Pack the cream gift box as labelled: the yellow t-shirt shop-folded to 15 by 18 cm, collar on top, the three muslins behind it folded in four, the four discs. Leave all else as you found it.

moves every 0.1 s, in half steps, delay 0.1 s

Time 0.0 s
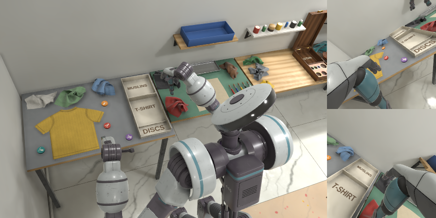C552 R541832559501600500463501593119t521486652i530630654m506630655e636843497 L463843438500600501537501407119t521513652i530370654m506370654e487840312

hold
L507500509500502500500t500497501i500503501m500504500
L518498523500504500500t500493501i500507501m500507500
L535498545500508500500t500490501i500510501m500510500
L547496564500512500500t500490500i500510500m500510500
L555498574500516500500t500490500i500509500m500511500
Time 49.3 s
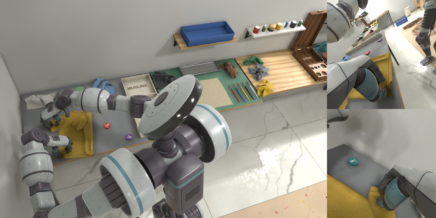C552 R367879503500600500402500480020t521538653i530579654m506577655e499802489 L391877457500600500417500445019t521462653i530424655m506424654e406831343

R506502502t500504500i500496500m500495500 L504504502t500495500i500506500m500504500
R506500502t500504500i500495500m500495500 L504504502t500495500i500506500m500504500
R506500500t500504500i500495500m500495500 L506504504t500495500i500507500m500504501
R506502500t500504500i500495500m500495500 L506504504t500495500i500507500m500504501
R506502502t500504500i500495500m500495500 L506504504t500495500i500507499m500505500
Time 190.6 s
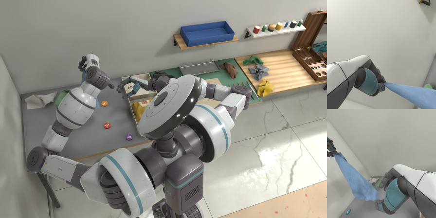C552 R472825530426547452445500584041t521527653i529588654m506588654e635786501 L422768522435567536491540409000t519449653i530438655m506442653e394799401

L500502500503500534500
L500504502502500534500
L500502502502500528500
L500502502501500520500
L500502500501500512500
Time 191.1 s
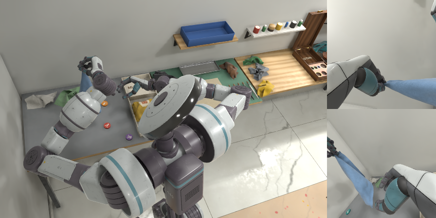C552 R472825530426547452445500584041t521527653i529588654m506588654e635786501 L421768522420547537480537409000t519449653i530438655m506442653e392798399

hold
hold
hold
hold
hold
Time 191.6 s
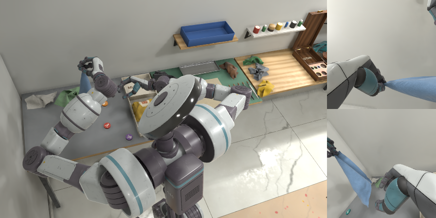C552 R472825530426547452445500584041t521527653i529588654m506588654e635786501 L421768522418543537479537409000t519449653i530438655m506442653e392798399

hold
hold
hold
hold
hold
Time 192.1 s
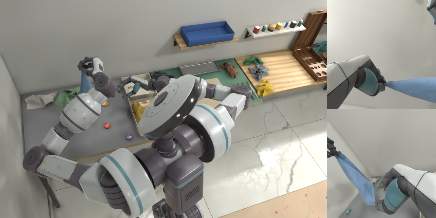C552 R472825530426547452445500584041t521527653i529588654m506588654e635786501 L421768522418544537479537409000t519449653i530438655m506442653e392798399

hold
hold
hold
hold
hold
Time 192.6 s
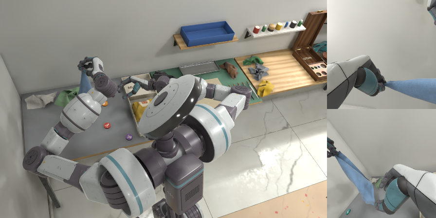C552 R472825530426547452445500584041t521527653i529588654m506588654e635786501 L421768522418544537479537409000t519449653i530438655m506442653e392798399

hold
hold
hold
hold
hold
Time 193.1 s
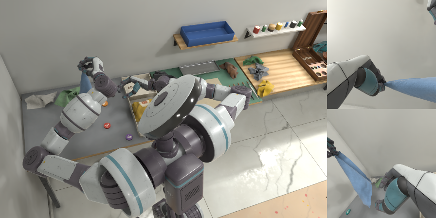C552 R472825530426547452445500584041t521527653i529588654m506588654e635786501 L421768522418544537479537409000t519449653i530438655m506442653e392798399

hold
hold
hold
hold
hold
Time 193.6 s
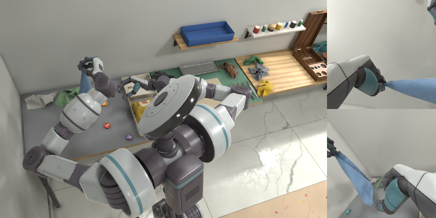C552 R472825530426547452445500584041t521527653i529588654m506588654e635786501 L421768522418544537479537409000t519449653i530438655m506442653e392798399

hold
hold
hold
hold
B501499500
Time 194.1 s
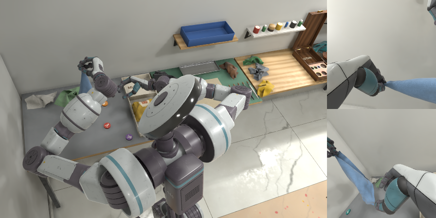C552 R472825530426547452445500584041t521527653i529588654m506588654e635786501 L421768522418544537479537409000t519449653i530438655m506442653e392798399

B503494499
B507487497
B511479495
B514472494
B516467493
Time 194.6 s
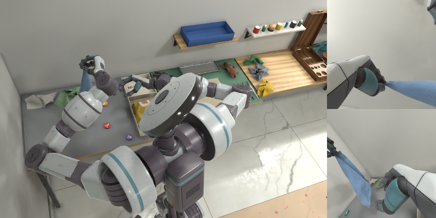C552 R476825536426547452446500584041t521527653i529588654m506588654e640786508 L425767528418544538478537410000t519449653i530438655m506442653e395798408

B518465493
B518465493
B517467493
B515471494
B512478495
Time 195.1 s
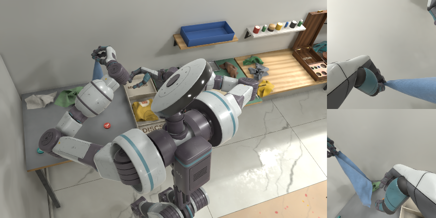C552 R490825556424547454448500585041t521527653i529588654m506588654e651786522 L439768551419544540476537410000t519449653i530438655m506442653e405798428

B508485497
hold
hold
hold
B500499500
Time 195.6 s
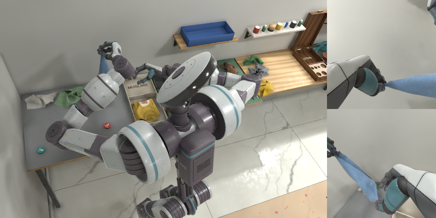C552 R493825560424547455448500586041t521527653i529588654m506588654e654786525 L441768555419544540475537410000t519449653i530438655m506442653e407798433

hold
hold
hold
hold
hold
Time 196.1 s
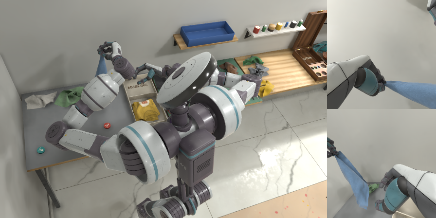C552 R493825561424547455449500586041t521527653i529588654m506588654e654786526 L442768555419544540475537410000t519449653i530438655m506442653e407798433

hold
hold
hold
hold
hold
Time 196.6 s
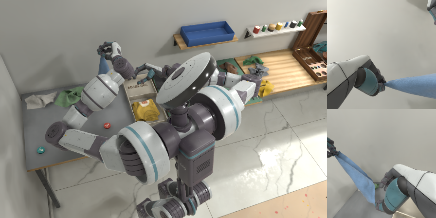C552 R493825561424547455449500586041t521527653i529588654m506588654e654786526 L442768555419544540475537410000t519449653i530438655m506442653e407798433

hold
hold
hold
hold
hold
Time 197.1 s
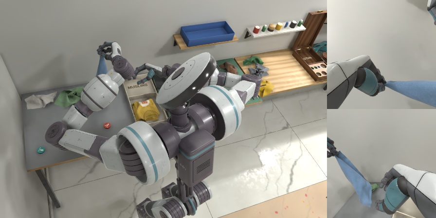C552 R493825561424547455449500586041t521527653i529588654m506588654e654786526 L442768555419544540475537410000t519449653i530438655m506442653e407798433

hold
hold
hold
hold
hold
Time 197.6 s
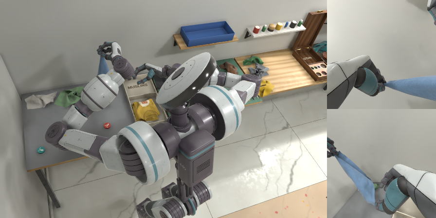C552 R493825561424547455449500586041t521527653i529588654m506588654e654786526 L442768555419544540475537410000t519449653i530438655m506442653e407798433

hold
hold
hold
hold
hold
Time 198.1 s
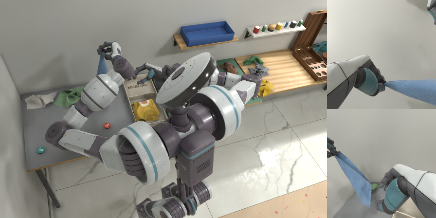C552 R493825561424547455449500586041t521527653i529588654m506588654e654786526 L442768555419544540475537410000t519449653i530438655m506442653e407798433

hold
hold
hold
hold
hold
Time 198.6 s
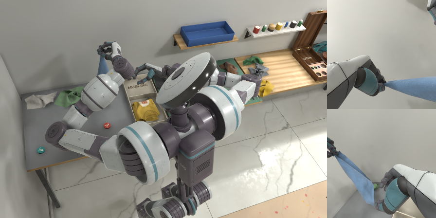C552 R493825561424547455449500586041t521527653i529588654m506588654e654786526 L442768555419544540475537410000t519449653i530438655m506442653e407798433

hold
hold
hold
hold
hold
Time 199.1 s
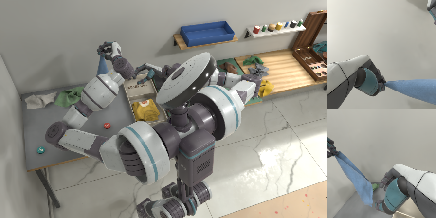C552 R493825561424547455449500586041t521527653i529588654m506588654e654786526 L442768555419544540475537410000t519449653i530438655m506442653e407798433

hold
hold
hold
hold
hold
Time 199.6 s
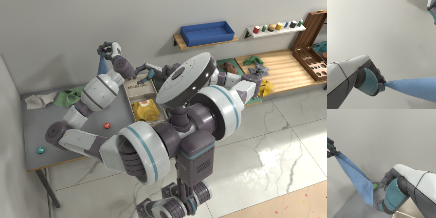C552 R493825561424547455449500586041t521527653i529588654m506588654e654786526 L442768555419544540475537410000t519449653i530438655m506442653e407798433

hold
hold
hold
hold
hold
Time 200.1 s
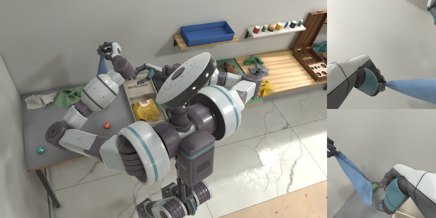C552 R493825561424547455449500586041t521527653i529588654m506588654e654786526 L442768555419544540475537410000t519449653i530438655m506442653e407798433

R500500502500498500500 L500500498496502504500
L500500496489506507500
R498500504500496500500 L500500494483512511500
R498500504500494500500 L501502492479514513500
R496500506500492500500 L499502490477516512500t506469486
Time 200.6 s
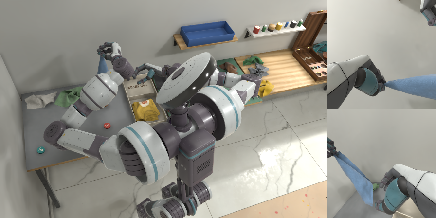C552 R493825561425547452446500584041t521527653i529588654m506588654e653787526 L442768554419542541467526409000t519449653i530438655m506442653e404794432

R496498506500494500500 L499502490477516514500
R496500506500494500500 L501500492477516514500
R496498506500494500500 L501502492477516514500
R496500506500492500500 L501500492475516512500
R496498506500494500500 L499502492475516512500e478456494
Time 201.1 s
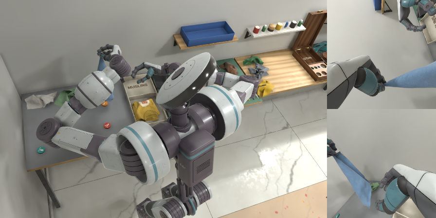C552 R492825562428547448442500581041t521527653i529588654m506588654e651790526 L442768552420540544454505411000t519449653i530438655m506442653e399785430

R496500506500494500500 L499500492477516514500
R496500504500494500500 L499502492477516514500
R496502506500492498500 L501502492475516514500
R495500508500492498500 L498500494475516514500
R493498508500494500500 L496500494477516512500
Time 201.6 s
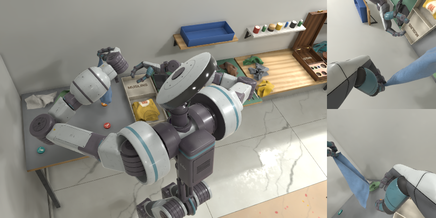C552 R491825564432547444436500577041t521527653i529588654m506588654e648793527 L442768550421539547442478421000t519449653i530438655m506442653e395775430

R494500506500494500500 L496502494477516512500
R496500506500494500500 L496502494479518514500
R496500506 L498500494481520515500
R494500506500496500500 L498502494483522515500
R494498506502496500500 L496500494483522515500
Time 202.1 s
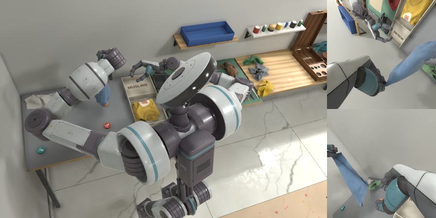C552 R489825565434547441433500574041t521527653i529588654m506588654e645796527 L441769549424537552436460435000t519449653i530439655m506442653e392768428

R493498508502496500500 L494502494483522515500
R494500506500496500500 L494504494483522515500
R492500505500496500500 L496502494485524513500
R492500505500496500500 L496500494485524513500
R492502505500496500500 L494500494483522515500
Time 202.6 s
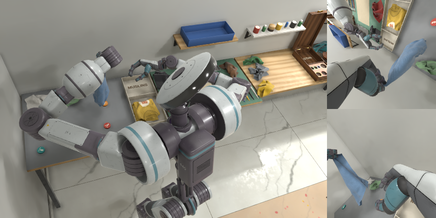C552 R488825566437547439430500572041t521527653i529588654m506588654e641798528 L441769548430535562431443455000t519449653i530439655m506442653e389762425

R492500505500496500500 L496500494483522515500
R492502505500496500500 L496502494483522515500
R491500507500496500500 L494500494483524515500
R491500507500496500500 L494500496483524515500
R492498505500494500500 L494502496485522515500
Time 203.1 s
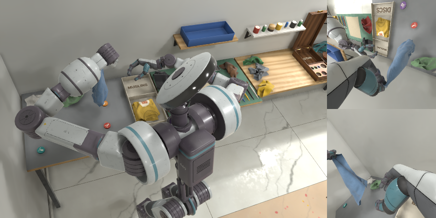C552 R486825567439547436428500569041t521527653i529588654m506588654e637800529 L440770546439536570433429478000t519449653i530439654m506442653e387756424

R492500505 L494502496485522515500e494470498
R490500505500496500500 L494502496483522515500
R489500507500496500500e483498511 L494498496483522515500
R489500507500496500500e483498511 L496500496483522515500
R492500505e487500507 L494500498487520513500
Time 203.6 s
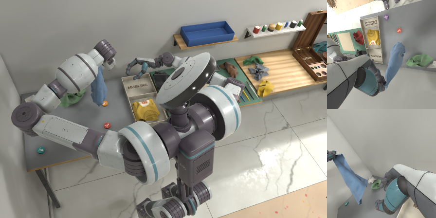C552 R483825569441547434425500566041t521527653i529588654m506588654e633800531 L439770546448538576441419500000t519449653i530439654m506442653e386749423

R494502502500498498500 L496502500491514509500
L498498500496506506500
L500498498498502502500
R500502500 L500500500498500500500
L500500500
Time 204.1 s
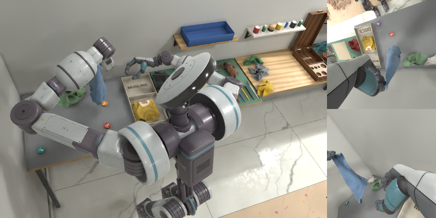C552 R482825569443547433424500565041t521527653i529588654m506588654e632801532 L439770545453540579446416510000t519449653i530439654m506442653e386748423

hold
hold
hold
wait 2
R492504499496502506500
R480510497491504509500
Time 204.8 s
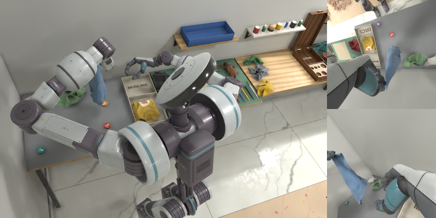C552 R481825569441545433425500566041t521527653i529588654m506588654e632801531 L439770545452540578446416510000t519449653i530439654m506442653e386748424

R466520494487508515500
R456524493483512519500
R453528491480512521500
R451526490480512521500
R451526490480514521500
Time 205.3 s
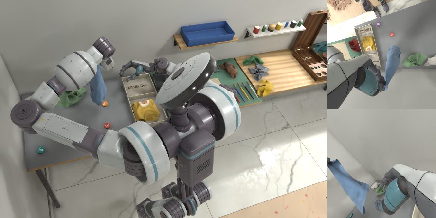C552 R470830568429525434431498573041t521527653i529588654m506589654e623815525 L439770545452540578446416510000t519449653i530439654m506442653e386748424

R451528490480514521500
R451528488480514521500
R451526488480512521500e446562450
R459522491485510517500
R470516494489508513500
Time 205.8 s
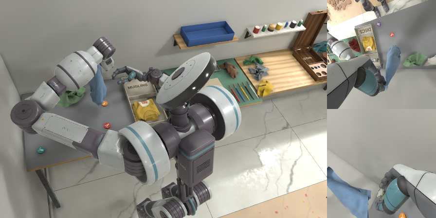C552 R459835565421504438438500579041t521527653i529588654m506588654e610831513 L439770545452540578446416510000t519449653i530439654m506442653e386748424

R484508497
hold
R502498502500502500500
R502500500
hold
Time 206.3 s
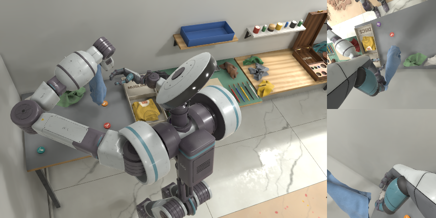C552 R457836565420500441441500580041t521527653i529588654m506588654e608834510 L439770545452540578446416510000t519449653i530439654m506442653e386748424

R498494500500500502500 L500496500
R496486498498502504500 L500486500
R494476496498506506500 L500474500
R494468494497510510500 L500462500
R493460491495510512500 L500456500
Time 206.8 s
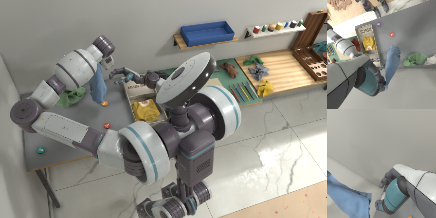C552 R456831565418496444444498583041t521527653i529588654m506589654e607835508 L439766545452540578446416510000t519449653i530439654m506442653e386745424

R491458491495510512500 L500454500
R490456493495510512500 L500452500
R490460493495512512500e493516479 L500454500
R491460491495512514500e492518477 L500454500
R491458491495512514500e488518475 L500452500
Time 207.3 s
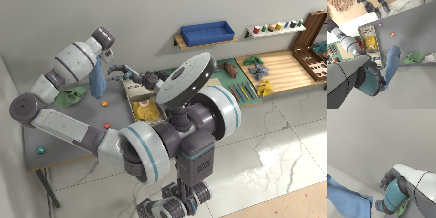C552 R453820563414485452452497588041t521527653i529588654m506588654e606839504 L439754545453540578446416510000t519449653i530439654m506442653e387740426

R491456491495510514500 L500452500
R491456491497510512500 L500454500
R491460491495510512500 L500456500
R490458493495512512500 L500454502
R490458493495512514500 L500452502
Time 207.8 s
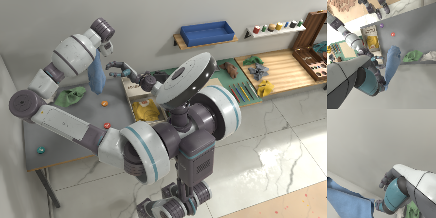C552 R451809562412475461461495592041t521527653i529588654m506589654e602843498 L439742545452540578446416510000t519449653i530439654m506442653e388734428

R489458491495512514500 L500452500
R491464491495510512500 L500458500
R492468493497508508500 L500466500
R496482496498504506500 L500480500
R498492500 L500492500
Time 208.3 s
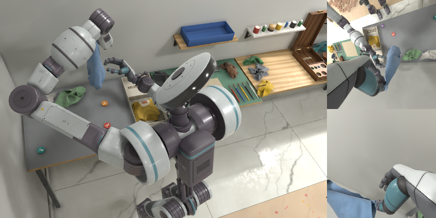C552 R448800560411466468468495595041t521527653i529588654m506588654e597847492 L439733545452540578446416510000t519449653i530439654m506442653e389729429

hold
hold
hold
R494500496
R488500493
R483498491
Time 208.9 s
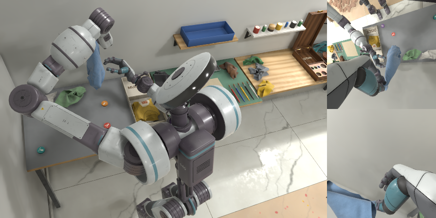C552 R448800560412465468468495595041t521527653i529588654m506588654e595847492 L439732545452540578446416510000t519449653i530439654m506442653e389729429

R481498491
R479496488
R479494490
R479492490
R478492492
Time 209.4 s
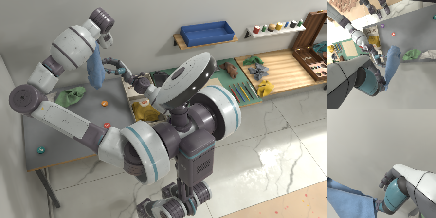C552 R443799558412465469468495595041t521527653i529588654m506588654e592847493 L439733545452540578446416510000t519449653i530439654m506442653e389729429

R480492493
R482490495
R484488495
R484486497
R486486499
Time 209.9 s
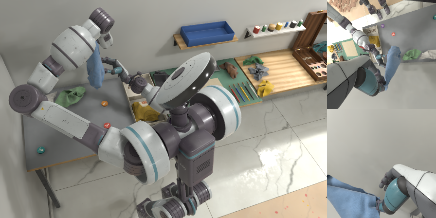C552 R438796556412465468468495595041t521527653i529588654m506588654e589846496 L439733545452540578446416510000t519449653i530439654m506442653e389729429

R490488501
hold
R498496500
hold
hold
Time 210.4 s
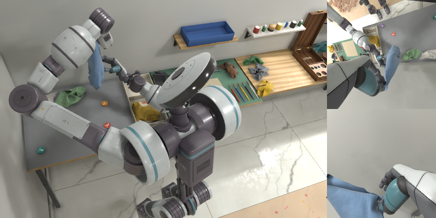C552 R436794556412465469468495595041t521527653i529588654m506588654e589845498 L439733545452540578446416510000t519449653i530439654m506442653e389729429

hold
hold
hold
hold
hold
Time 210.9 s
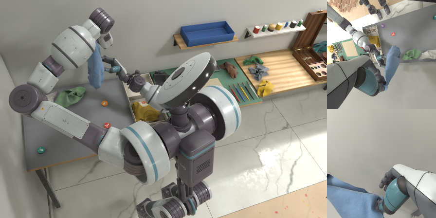C552 R436794556412465469468495595041t521527653i529588654m506588654e589845498 L439733545452540578446416510000t519449653i530439654m506442653e389729429

hold
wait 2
R500500498t500501500
R498502496t500504500i500496500m500496500
R498502494t500505500m500495500
R498500494i500495500m500495500
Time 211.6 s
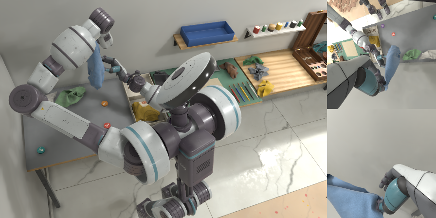C552 R436795555412465469468495595036t522530653i529586654m506586654e589845497 L439733545452540578446416510000t519449653i530439654m506442653e389729429

R498500494t500504500i500495500m500495500
R498500494i500495500m500495500
Rt500503500i500495500m500495500
R500500496t500503500i500495500m500495500
R498500494t500504500i500495500m500495500
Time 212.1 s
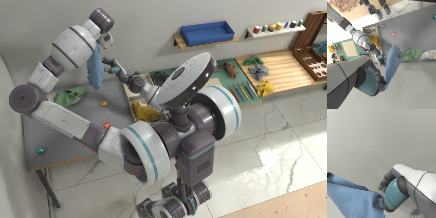C552 R436795554412465469468495595022t522535653i529578655m506578654e589845497 L439733545452540578446416510000t519449653i530439654m506442653e389729429

R498500494t500504500i500495500m500495500
R498500494t500504500i500495500m500495500
R498502494t500504500i500495500m500495500
R498502494t499504500i500495500m500495500
R498500494t499504500i500495500m500495500
